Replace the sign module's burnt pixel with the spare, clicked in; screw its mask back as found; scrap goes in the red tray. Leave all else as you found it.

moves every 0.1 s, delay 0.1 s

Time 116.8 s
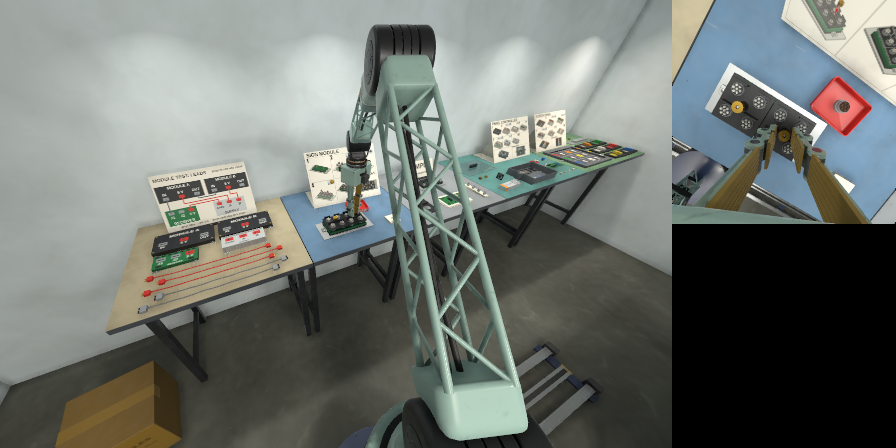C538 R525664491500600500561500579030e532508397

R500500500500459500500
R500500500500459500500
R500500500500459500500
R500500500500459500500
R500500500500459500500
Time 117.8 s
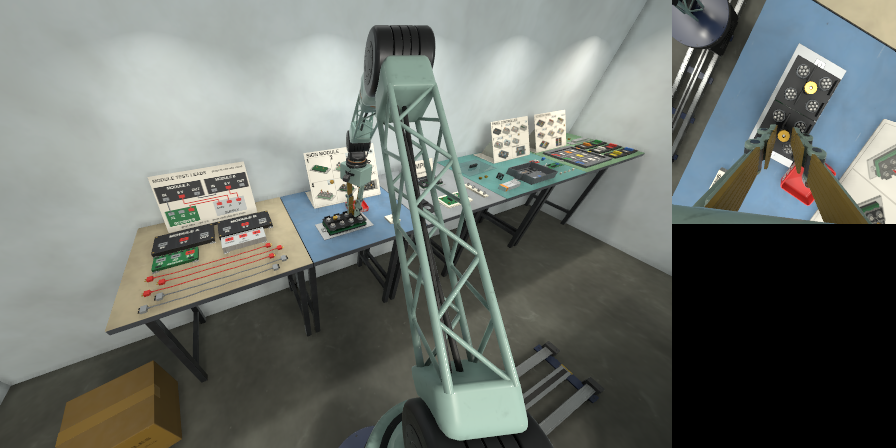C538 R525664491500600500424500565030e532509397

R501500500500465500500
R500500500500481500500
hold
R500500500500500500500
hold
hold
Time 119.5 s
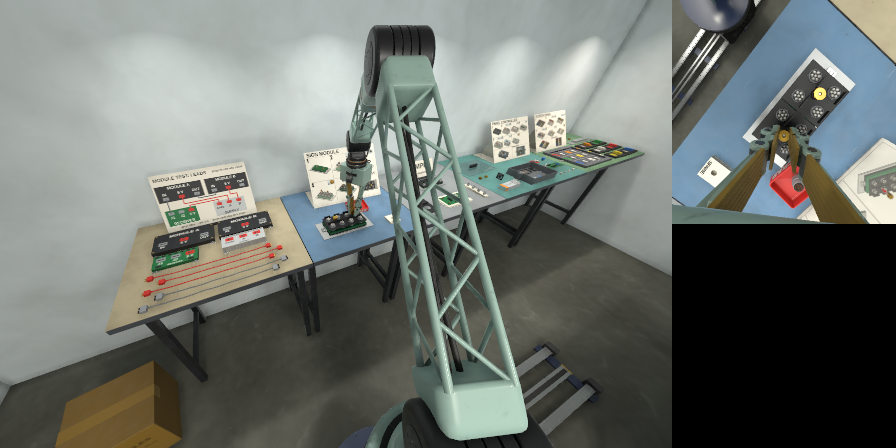C538 R525664491500600500422500562018e532509397

R500500500500541500500
R500500500500541500500
R500500500500542500500
R500500500500542500500
R500500500500541500500
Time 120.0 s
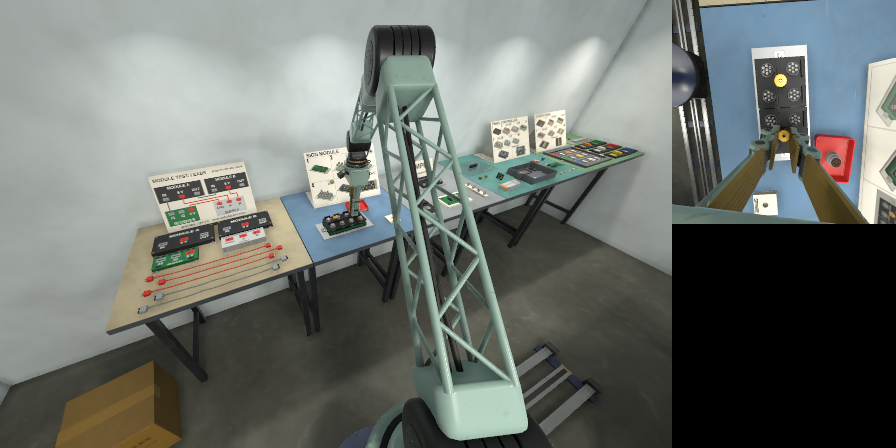C538 R525664491500600500486500599018e532509397

R500500500500541500500
R500500500500541500500
R500500500500541500500
R500500500500541500500
R500500500500541500500
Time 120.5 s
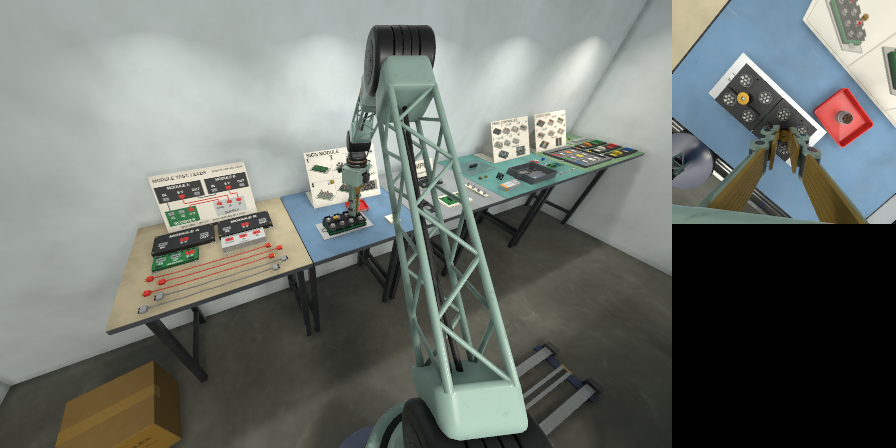C538 R525664491500600500557500582018e532508397

R500500500500541500500
R500500500500541500500
R500500500500541500500
R500500500500541500500
R500500500500541500500
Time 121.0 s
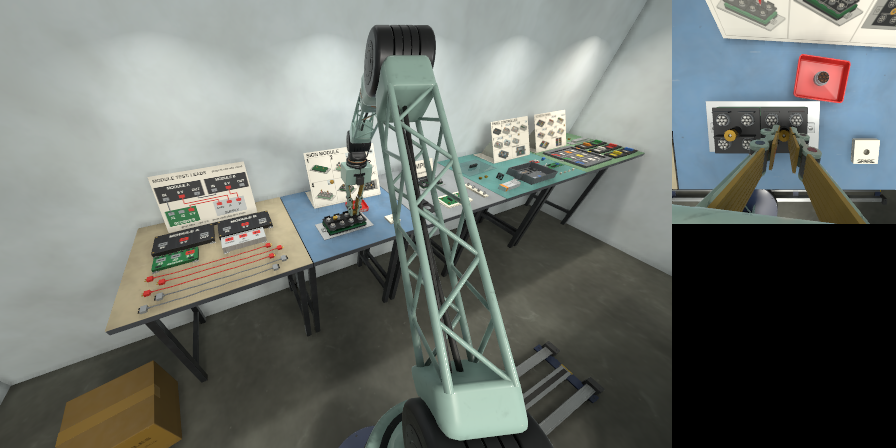C538 R525664491500600500598500520018e533508397

R500500500500541500500
R500500500500541500500
R500500500500541500500
R500500500500541500500
R500500500500541500500
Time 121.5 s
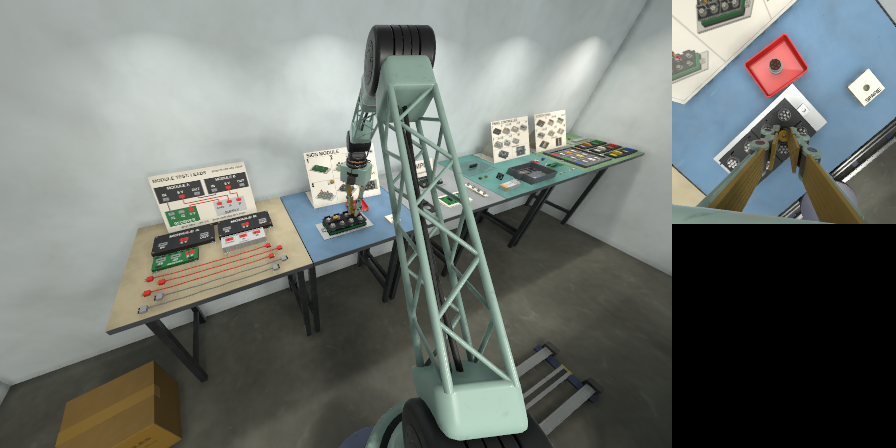C538 R525664491500600500585500448018e533508397

R500500500500541500500
R500500500500541500500
R500500500500542500500
R500500500500542500500
R500500500500541500500
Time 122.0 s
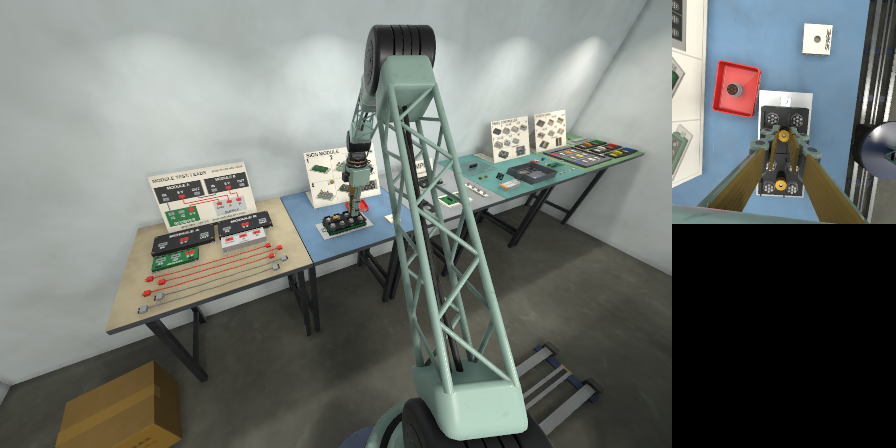C538 R525664491500600500526500403018e532508397

R500500500500541500500
R500500500500541500500
R500500500500541500500
R500500500500541500500
R500500500500541500500
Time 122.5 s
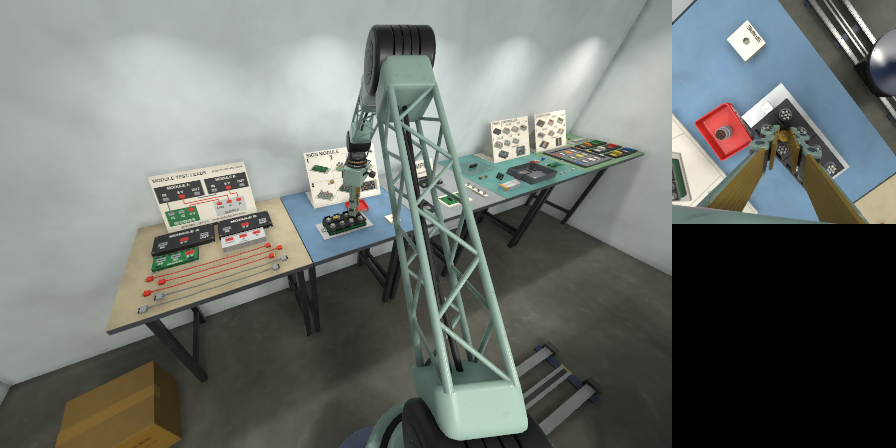C538 R525664491500600500453500412018e532508397

R500500500500541500500
R500500500500539500500
R500500500500526500500
hold
R500500500500502500500
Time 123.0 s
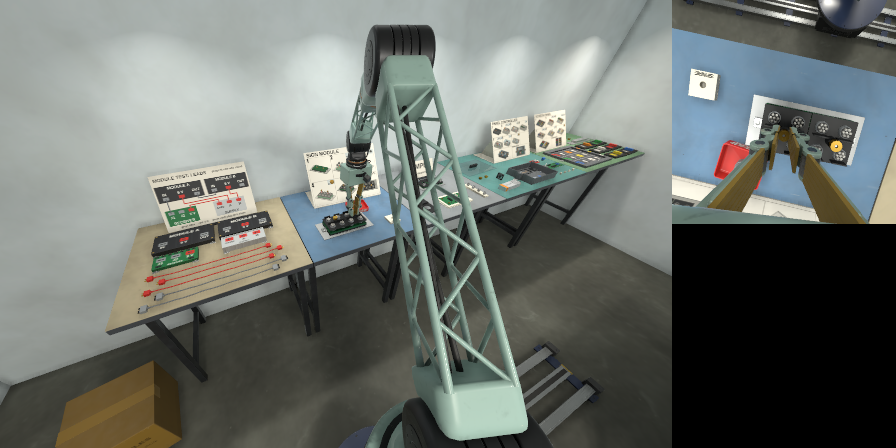C538 R525664491500600500411500454018e532508397

hold
hold
R500500500500500500511
hold
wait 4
R500500500500498500500
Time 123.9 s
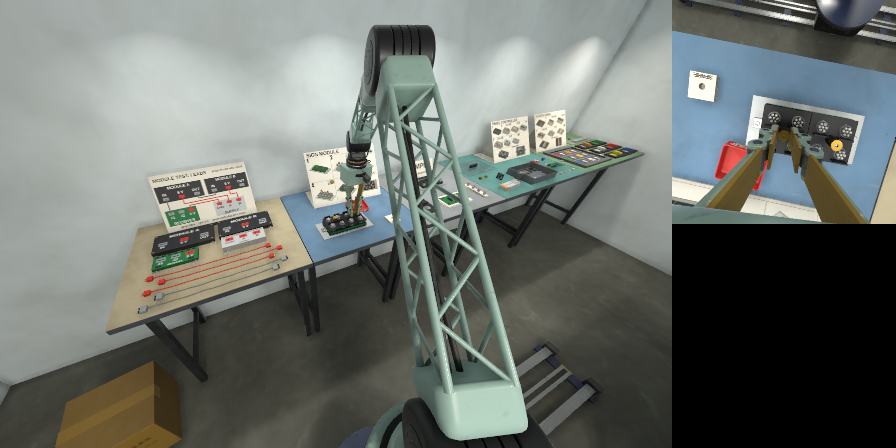C538 R525664491500600500411500455030e532508397

R500500500500484500500
R500500500500469500500
R500500500500460500500
R500500500500459500500
R500500500500459500500
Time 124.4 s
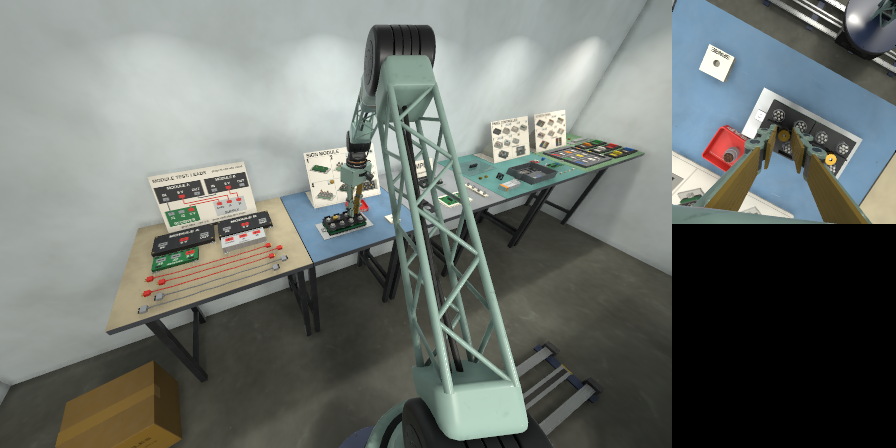C538 R525664491500600500433500425030e532508397

R500500500500459500500
R500500500500459500500
R500500500500459500500
R500500500500459500500
R500500500500459500500
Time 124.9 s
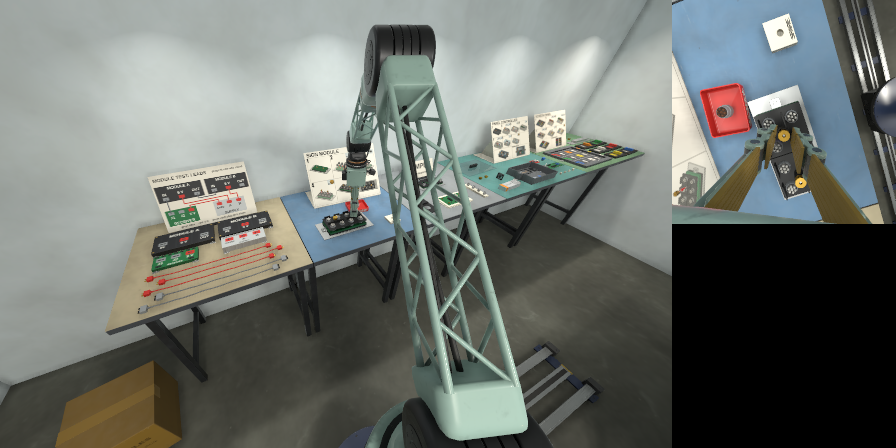C538 R525664491500600500502500400030e532508397

R500500500500459500500
R500500500500459500500
R500500500500459500500
R500500500500459500500
R500500500500459500500
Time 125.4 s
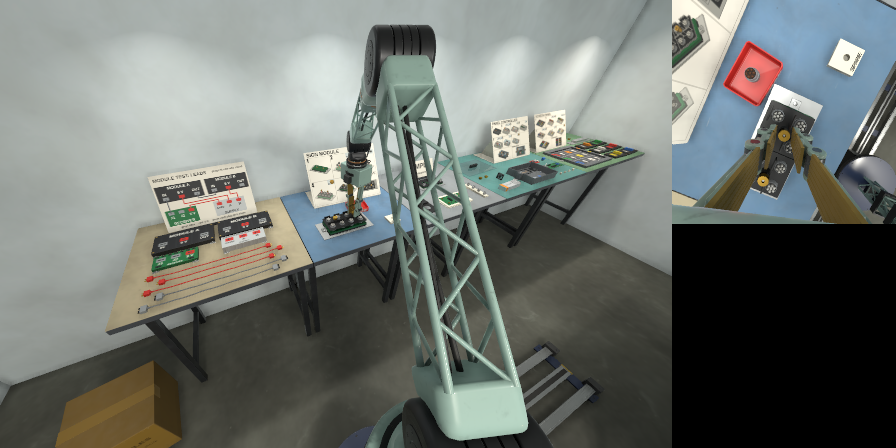C538 R525664491500600500570500429030e533508397

R500500500500458499500
R500500500500459499500
R500500500500459500500
R501500500500459500500
R501500500500459500500
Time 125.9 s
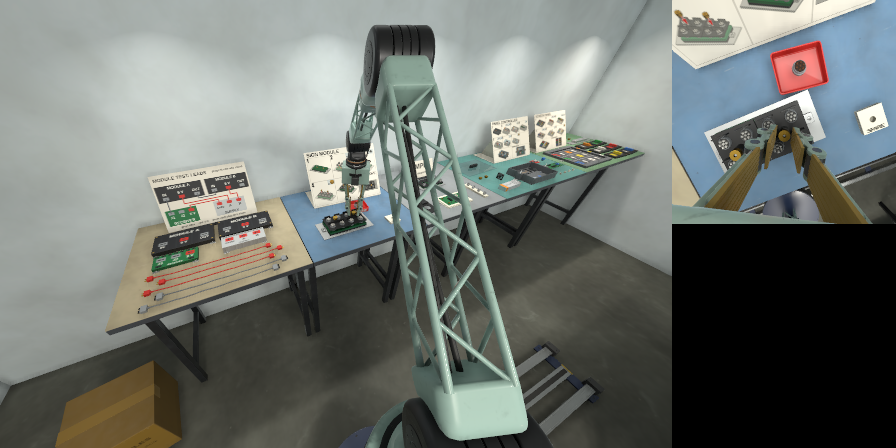C538 R525664491500600500600500497030e532508397

R500500500500459500500
R500500500500459500500
R500500500500459500500
R500500500500459500500
R500500500500459500500
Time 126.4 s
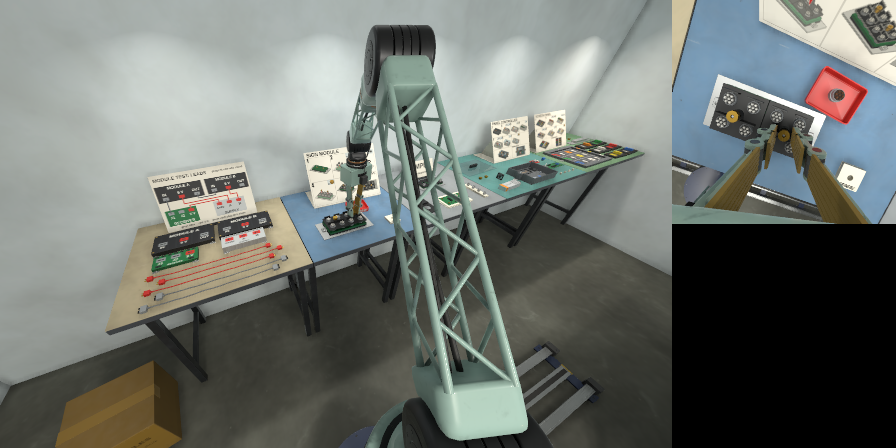C538 R525664491500600500575500566030e532508397

R500500500500459500500
R500500500500459500500
R500500500500459500500
R500500500500459500500
R500500500500459500500
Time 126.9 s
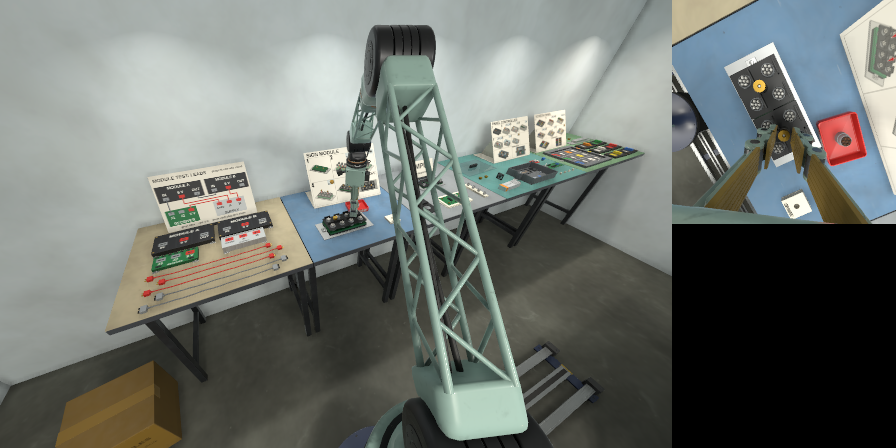C538 R525664491500600500509500600030e532508397

R500500500500459500500
R500500500500459500500
R500500500500459500500
R500500500500459500500
R500500500500459500500
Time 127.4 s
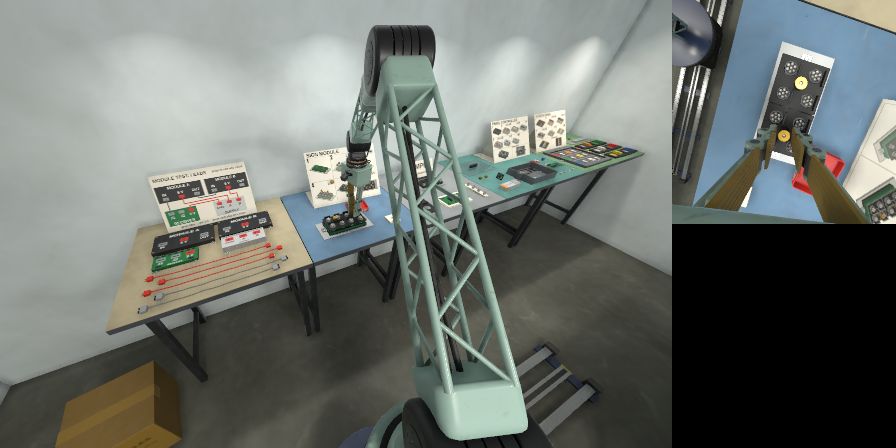C538 R525664491500600500439500579030e532509397

R500500500500459500500
R500500500500468500500
R500500500500484500500
hold
hold
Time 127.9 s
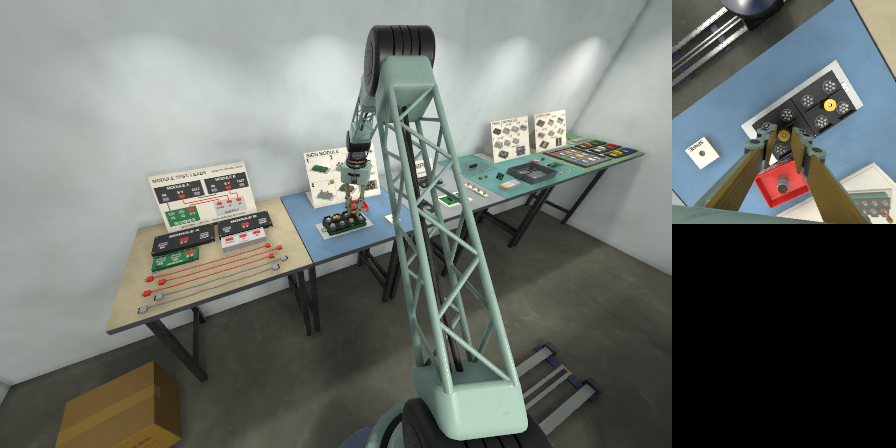C538 R525664491500600500405500531030e532509397

R500500500500501500471
hold
R500500500500500500500
hold
hold
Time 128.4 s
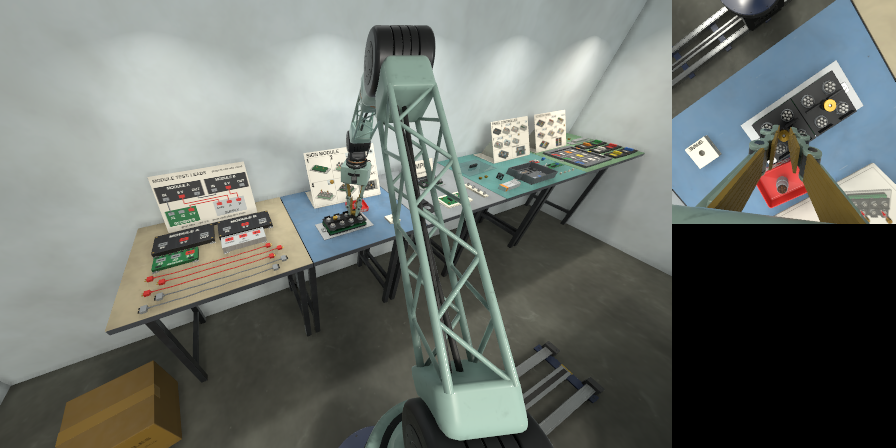C538 R525664491500600500405500531019e532509397

hold
R500500500500503500500
R500500500500517500500
R500500500500533500500
R500500500500541500500
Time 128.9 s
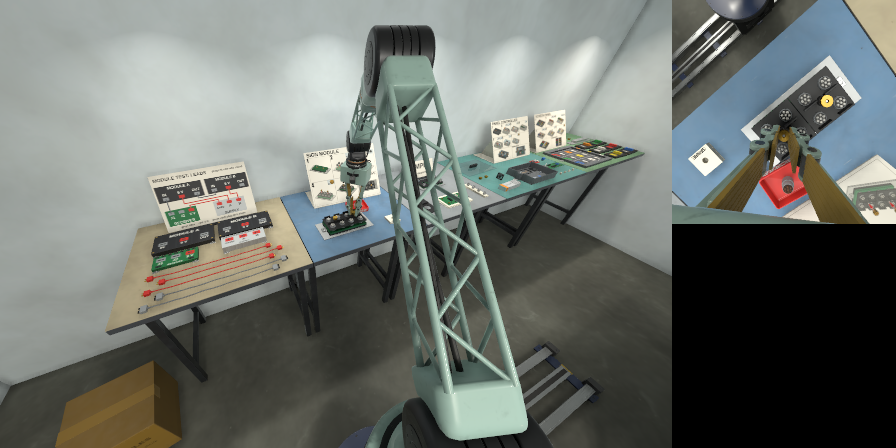C538 R525664491500600500411500546018e532509397

R500500500500543500500
R500500500500543500500
R500500500500543500500
R500500500500542500500
R500500500500542500500
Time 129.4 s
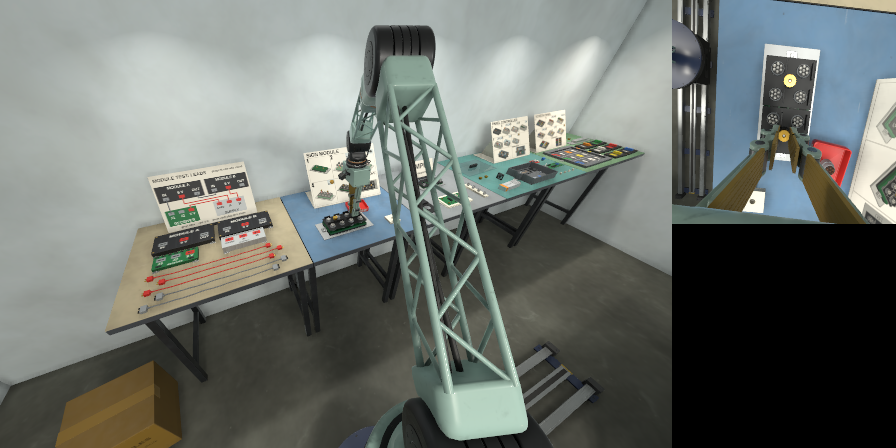C538 R525664491500600500470500595018e532509397

R500500500500542500500
R500500500500543500500
R500500500500543500500
R500500500500543500500
R500500500500542500500
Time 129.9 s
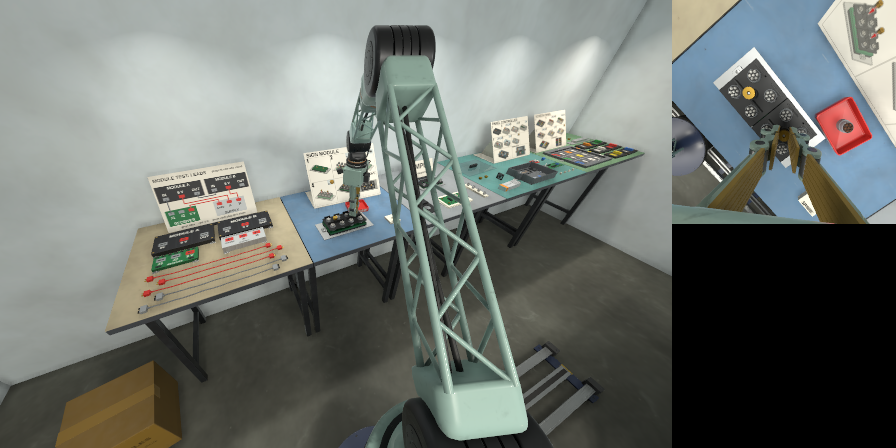C538 R525664491500600500545500589018e532509397

R500500500500542500500
R500500500500542500500
R500500500500543500500
R500500500500543500500
R500500500500542500500
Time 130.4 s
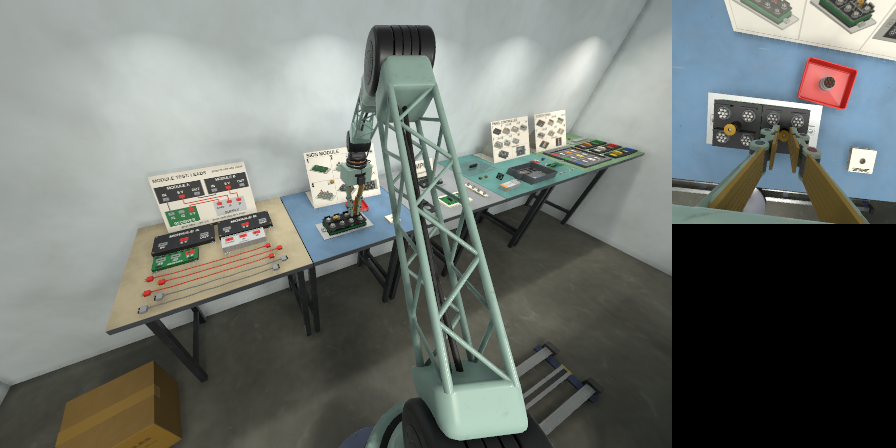C538 R525664491500600500595500531018e532508397

R500500500500542500500
R500500500500543500500
R500500500500543500500
R500500500500542500500
R500500500500542500500
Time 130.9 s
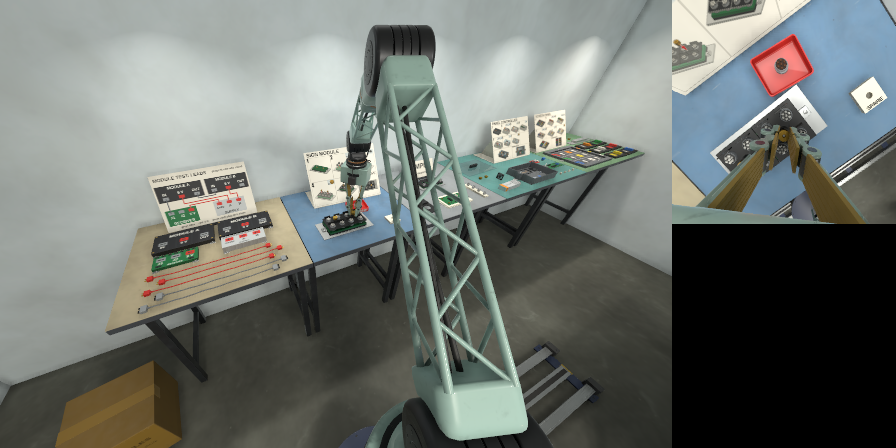C538 R525664491500600500590500456018e532508397

R500500500500543500500
R500500500500543500500
R500500500500542500500
R500500500500542500500
R500500500500543500500
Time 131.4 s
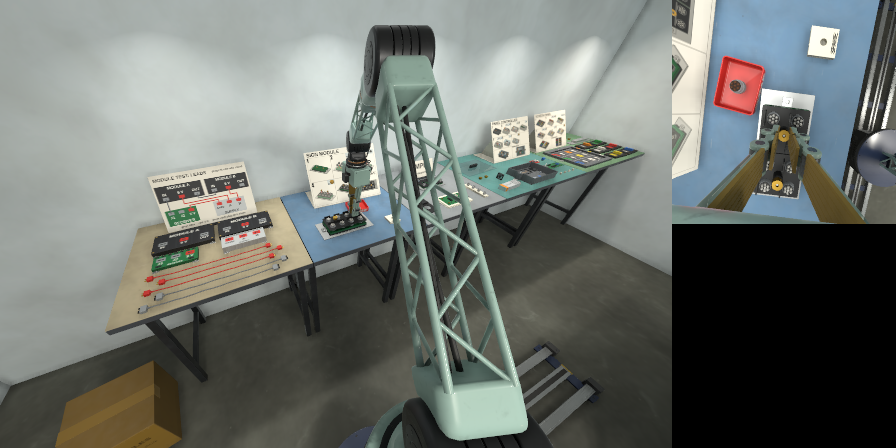C538 R525664491500600500533500406018e532509397

R500500500500543500500
R500500500500543500500
R500500500500543500500
R500500500500543500500
R500500500500543500500
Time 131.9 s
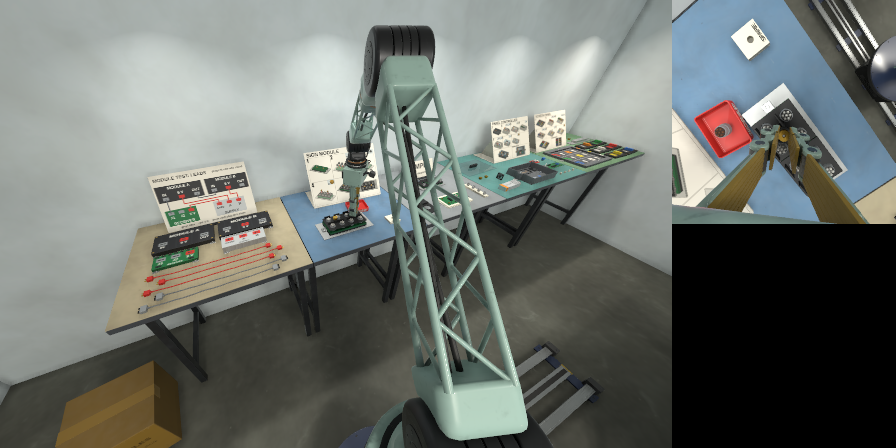C538 R525664491500600500457500410018e532509397

R500500500500538500500
R500500500500523500500
hold
hold
R500500500500501500515
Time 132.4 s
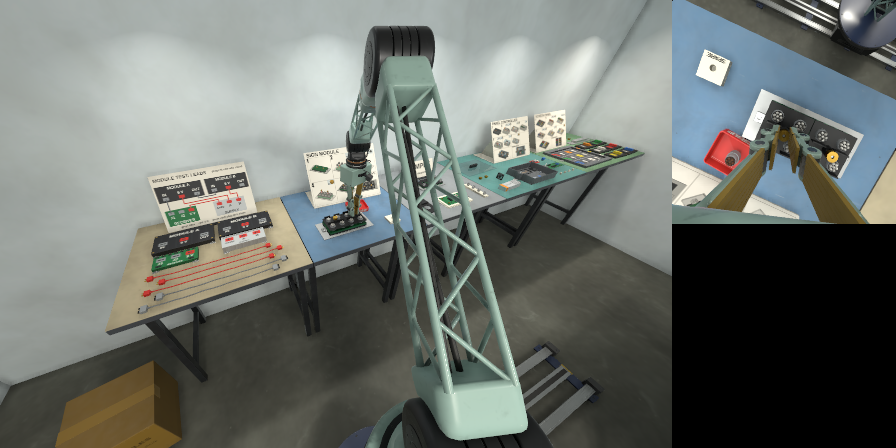C538 R525664491500600500424500436018e532509397

hold
hold
hold
hold
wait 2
R500496500
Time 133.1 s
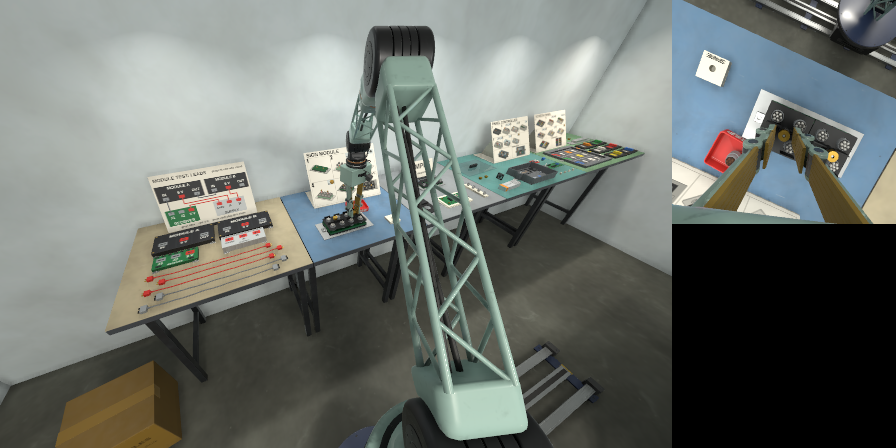C538 R525664491500600500423500436034e532509397

R500489499
R500478497
R501469495500500500540
R501461488500500500540
R502456480500500500540
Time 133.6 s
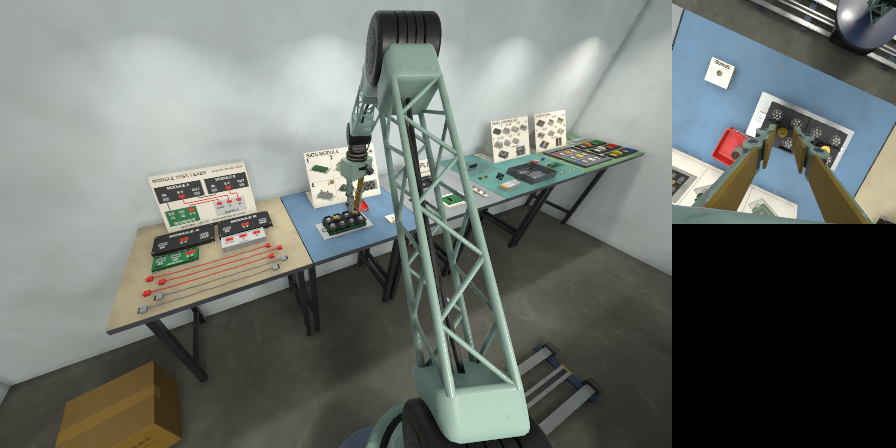C538 R525654489500600500423501436036e533504393

R503458473499500500540
R503466470499500500535
R503477473
R502484477
R502492487
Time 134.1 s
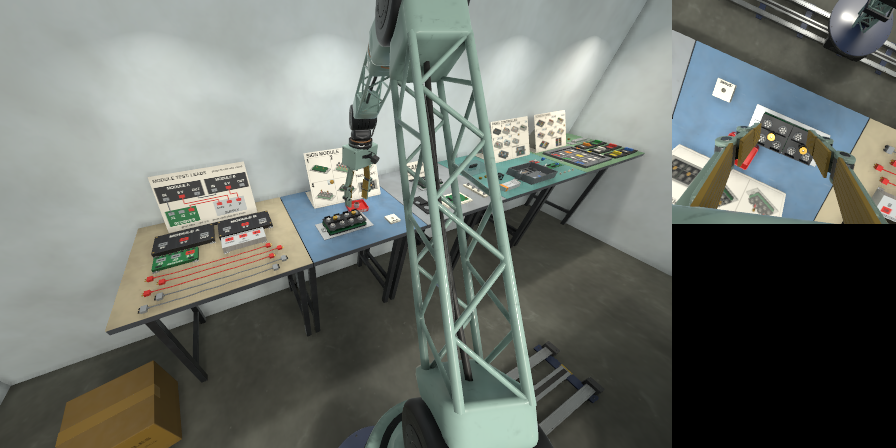C538 R526636476500600502423502436090e534486378

hold
R500500499
hold
hold
hold
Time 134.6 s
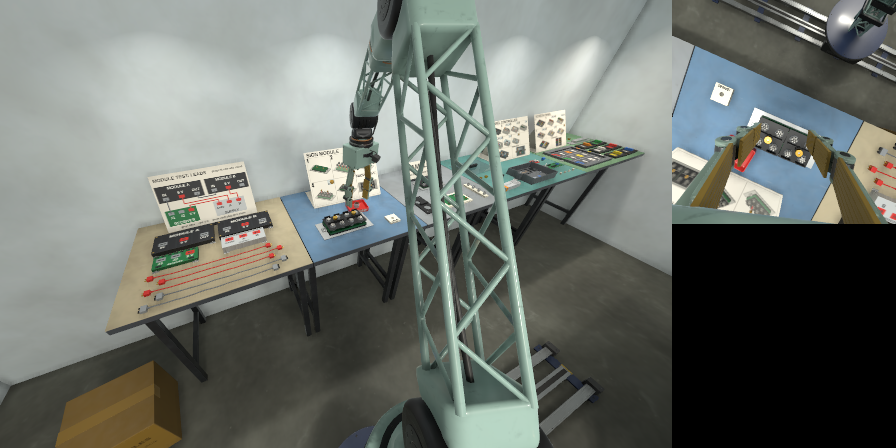C538 R526635473500600501423501436090e534484376

hold
hold
hold
hold
hold
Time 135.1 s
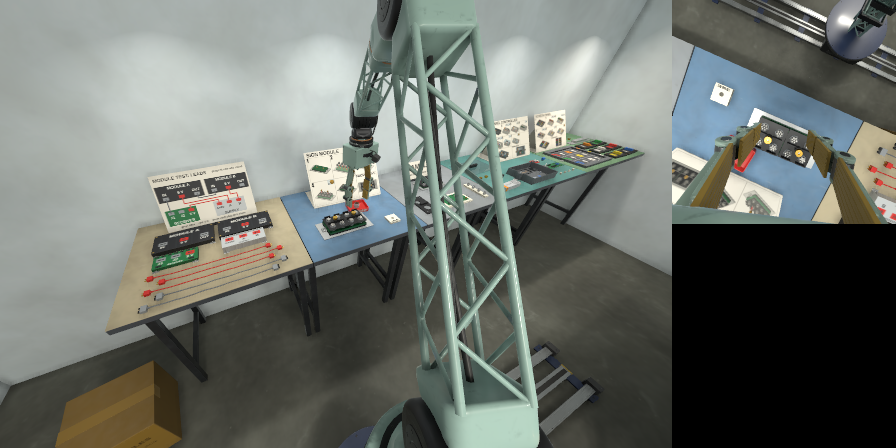C538 R526635473500600500423500436090e534484376

hold
hold
hold
hold
hold
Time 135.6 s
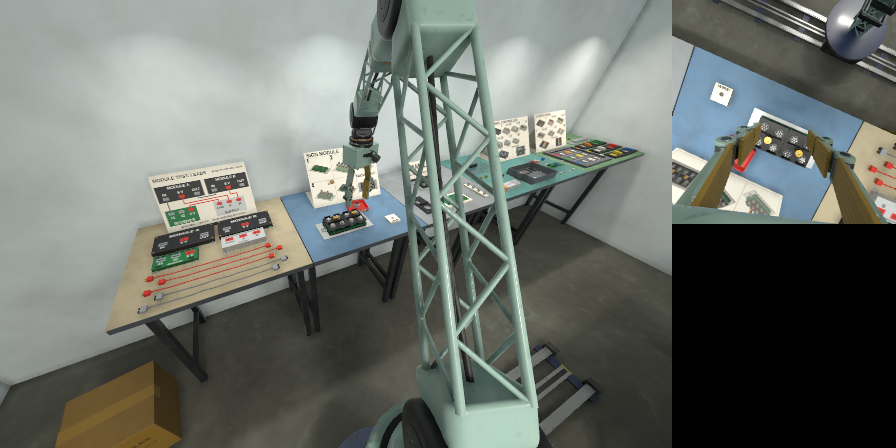C538 R526635473500600500423500436090e534484376

done
